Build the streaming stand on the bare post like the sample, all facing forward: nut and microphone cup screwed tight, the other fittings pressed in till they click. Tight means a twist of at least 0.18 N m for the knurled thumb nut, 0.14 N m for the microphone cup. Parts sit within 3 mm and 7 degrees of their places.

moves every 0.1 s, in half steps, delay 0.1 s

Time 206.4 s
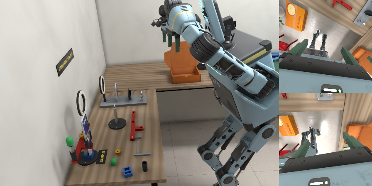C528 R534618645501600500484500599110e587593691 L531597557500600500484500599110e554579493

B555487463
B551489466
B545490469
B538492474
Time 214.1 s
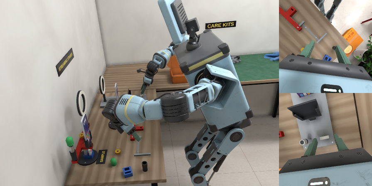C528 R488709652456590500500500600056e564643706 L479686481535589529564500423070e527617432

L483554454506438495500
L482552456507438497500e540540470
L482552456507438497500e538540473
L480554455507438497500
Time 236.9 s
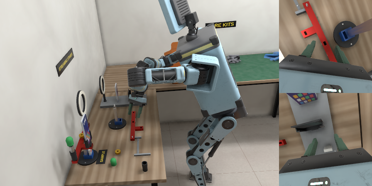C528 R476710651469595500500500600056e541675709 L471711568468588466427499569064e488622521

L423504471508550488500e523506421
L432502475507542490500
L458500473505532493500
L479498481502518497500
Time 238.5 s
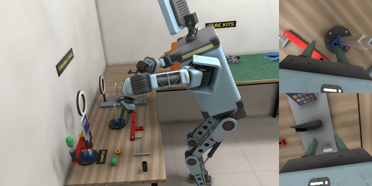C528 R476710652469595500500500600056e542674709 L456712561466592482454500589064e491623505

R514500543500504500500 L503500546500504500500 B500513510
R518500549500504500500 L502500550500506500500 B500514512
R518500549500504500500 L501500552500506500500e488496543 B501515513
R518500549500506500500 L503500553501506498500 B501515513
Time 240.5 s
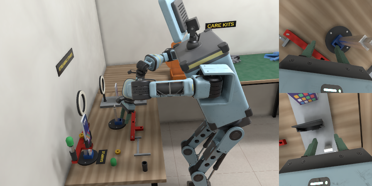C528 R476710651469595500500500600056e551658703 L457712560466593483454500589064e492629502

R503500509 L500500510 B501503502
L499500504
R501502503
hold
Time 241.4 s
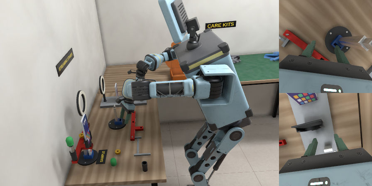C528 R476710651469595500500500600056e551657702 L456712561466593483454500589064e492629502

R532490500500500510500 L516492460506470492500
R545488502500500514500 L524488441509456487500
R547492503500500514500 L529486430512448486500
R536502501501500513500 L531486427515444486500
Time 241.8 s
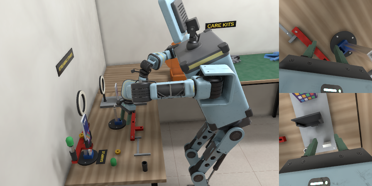C528 R483708652461592500500500600056e560649707 L460710551478596481433499575058e493628491

R522510500500500510500 L529486426515442486500
R510510500 L528486427516442487500
L527484429518442491500
L527486429519444494500
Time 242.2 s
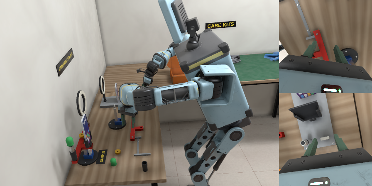C528 R488710652456590500501500600056e563647708 L467706535494599487408499539058e498628471

L525486435518448495500e541494416
L521490449515458496500
L512492465511470498500
L505498482504484498500
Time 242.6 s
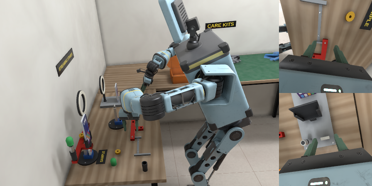C528 R488709652456590500500500600056e563647708 L472704522499600499400500504058e506628455

L501498496
hold
hold
hold
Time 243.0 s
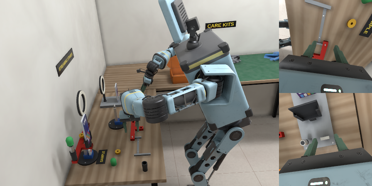C528 R488710652456590500500500600056e563647708 L472703521500600500400500500058e506628455

R498518499
R495536497500498500485
R494538498
R493530500
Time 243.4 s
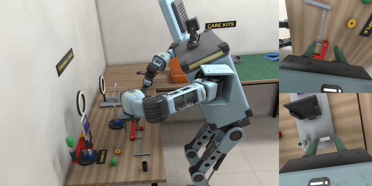C528 R487715651456590500500500600041e562650707 L472703521500600500400500500058e506628455

R496518499
hold
hold
R500500500500500500460
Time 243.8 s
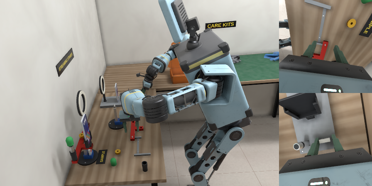C528 R486718651456590500500500600041e562652707 L472703521500600500400500500058e506627455

hold
hold
hold
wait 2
R500480500
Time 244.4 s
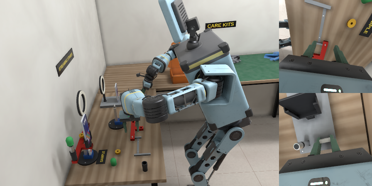C528 R486718651456590500500500600029e562652707 L472703521500600500400500500058e506627455

R500460500
R499442494
R493432485
R483426464
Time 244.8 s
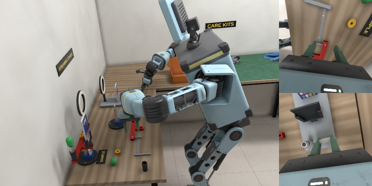C528 R486708650456590500500500600029e562649707 L472703521500600500400500500058e506627455

R475426444
R468438430
R463452419500502500500
R459468411
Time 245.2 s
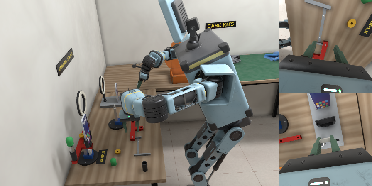C528 R479692635456590500500500600029e544659699 L472703521500600500400500500058e506627455

R457482407
R457496407
R458504406
R458510406e425502426
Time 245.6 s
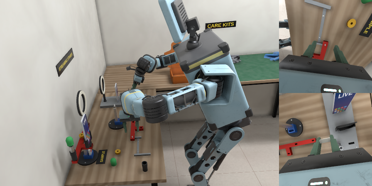C528 R470690615456590501500499600029e524667681 L472703521500600500400500500058e506627455

R458516406e431490431
R459520408498500499500e438484431
R459522408e447492425
R457524410
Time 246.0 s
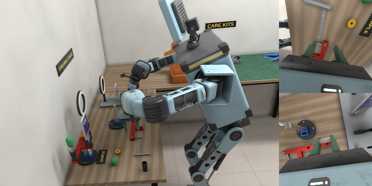C528 R461694595457590501500499600029e510665664 L472703521500600500400500500058e506628455

R460526410
R462528413
R464530422
R473532440
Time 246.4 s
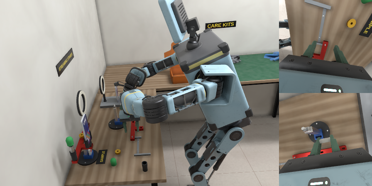C528 R452701576457590501500499600029e503666646 L472703521500600500400500500058e506628455

R482526463
R491516484
R498506496
hold
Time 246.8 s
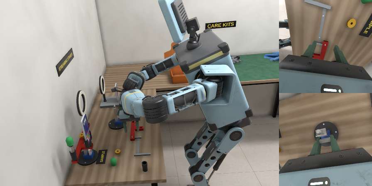C528 R450704571456590500500500600029e503667641 L472703521500600500400500500058e506628455

hold
hold
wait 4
R501516498
R502532497500498500500
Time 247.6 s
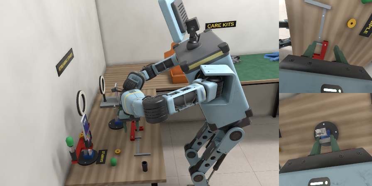C528 R450706571456590500500500600029e503667641 L472703521500600500400500500058e506628455

R502534497e509520497
R500526500
R500516500
hold
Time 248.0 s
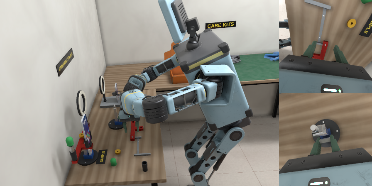C528 R450711570456590500499500600029e504670641 L472703521500600500400500500058e506628455

hold
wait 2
R500508500
R500516500
R500518500
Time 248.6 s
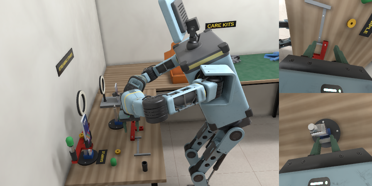C528 R450713570456590500499500600029e505671641 L472703521500600500400500500058e506628455

R500514500
R500508500
hold
hold
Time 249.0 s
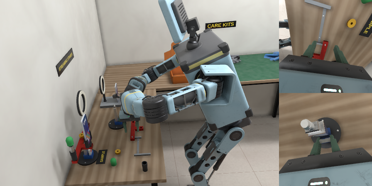C528 R450715570456590500499500600029e505672641 L472703521500600500400500500058e506628455

hold
hold
R500502500500500500515
hold
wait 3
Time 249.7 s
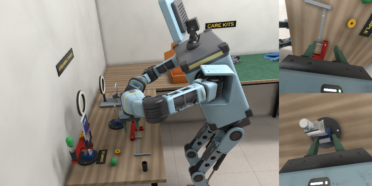C528 R450715570456590500499500600044e505672641 L472703521500600500400500500058e506628455

hold
R517484500
R534468499
R542462500501502498500
R541462504501508496500e488476511
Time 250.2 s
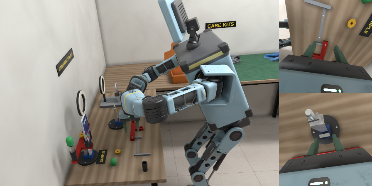C528 R456710570457590500500500600044e505671642 L472703521500600500400500500058e506628455

R529460522499522484500e479456512
R513460541496538471508e480454511
R502462550493546464500e484454513
R498464552491548464500e484446523 L499502504
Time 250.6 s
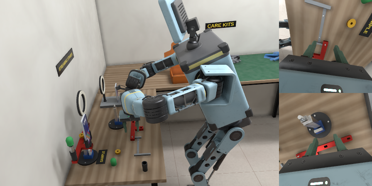C528 R460701578474596506524500597052e501662645 L472703521500600500400500500058e506628455

R493462553487548467500e486436534 L501506527
R491464552484548467500e492448536 L499510555
R488464550481550468500e502472533 L498514584
R486464549479550471500e507480536 L499518601
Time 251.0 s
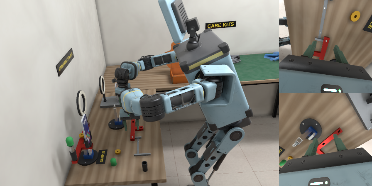C528 R459694588497600501554500584052e499652651 L472705529500600500400500500058e503629460

R484464547475548473500e510478541 L498520608502500501500
R483464546473548476500e515486545 L498522608
R481464545471548478500 L498522605
R480466547469548481500 L498526598
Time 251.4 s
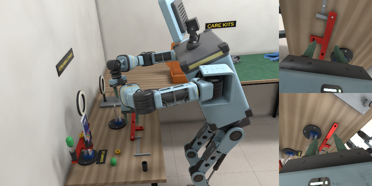C528 R455686598514597480581500558052e502648660 L471709552500600500400500500058e495632479

R477464547467548485500 L498526577
R475462546467548487500 L500524549
R473464542468548490500 L500514522
R473466540467544495500
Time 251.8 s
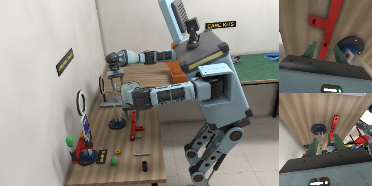C528 R449677609510585449598500520052e509650672 L471715567500600500400500500058e493638496

R477478530473534496500 L500500500
R482490519481524499500
R490496508490514500500
hold
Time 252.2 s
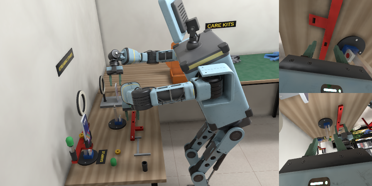C528 R445674614500576436600500500052e514653678 L471715567500600500400500500058e493638496

R500500500
hold
hold
L497518501
L496538499503500499479
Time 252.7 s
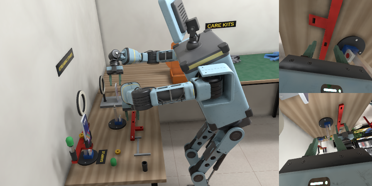C528 R445674614500576436600500500052e514653678 L471716567500600500400500500058e493638496

L497542501
L498532499
L500518500
hold
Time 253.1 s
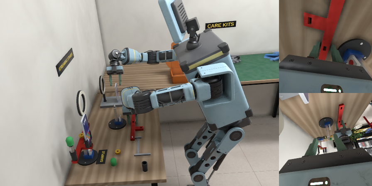C528 R445674614500576436600500500052e514653678 L471723567500600501400500500037e493643497

hold
L500500500500502500463
hold
hold
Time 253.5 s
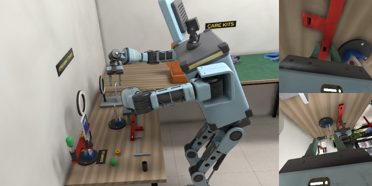C528 R445674614500576436600500500052e514653678 L471724567500600501400500501026e493643497

hold
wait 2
L500480500
L500456500
L494432501e496454495
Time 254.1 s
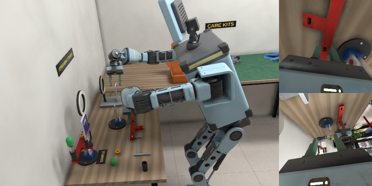C528 R445674614500576436600500500052e514653678 L470719567500600502400500501026e493640496

L492418502
L483408500497498501500
L476410500
L463412504
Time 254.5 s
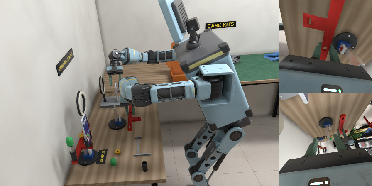C528 R445674614500576436600500500052e514652678 L467700567500600501400500500026e492629495

L453416504
L448424505
L446436504
L454460503
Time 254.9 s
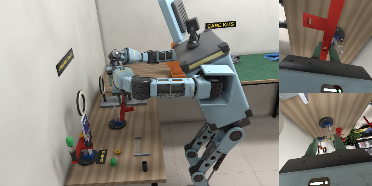C528 R445674614500576436600500500052e514652678 L456684568500600501400500500026e493623500

L467482502
L483496500
hold
hold
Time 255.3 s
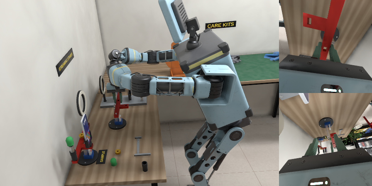C528 R445674614500576436600500500052e514652678 L452682568500600501400500500026e493622503

hold
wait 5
L486502500
L468504500
L466510501499502502500
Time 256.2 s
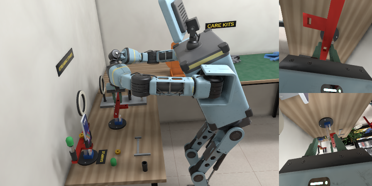C528 R445674614500576436600500500052e514652678 L450682568500600501400500500026e493622503

L472514502499502502500
L483518500
L494516501
L500510500
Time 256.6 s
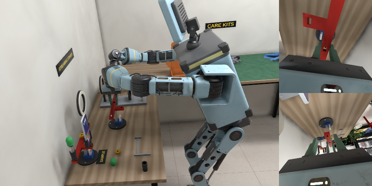C528 R445674614500577436600500500052e514652678 L444686568499600500400499501026e493626508

hold
hold
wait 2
L501500498
L500504500
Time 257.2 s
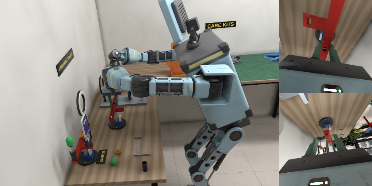C528 R445674614500576436600500500052e514652678 L444687568499600500400499501026e493626508

L500508500
L500508500
L500508500
L501510498
